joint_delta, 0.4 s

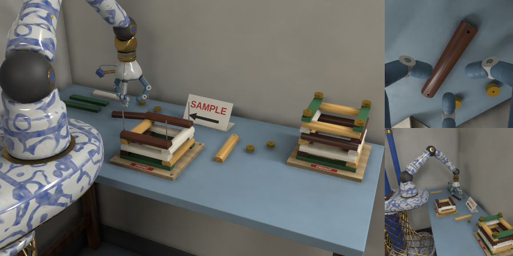R joints -39 48 -25 95 27 43 -27, 521 180 854, -1 -1 -100, 88 47 -2, 43, tips 0 -30 133, 25 15 133, -25 14 133. Torso joints 563. Base. Camera -430 -826 1463, 70 55 -46, 61 -79 0

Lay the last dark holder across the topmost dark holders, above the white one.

R508527515488509479495501t500501500i500500500m500500500 B500500500
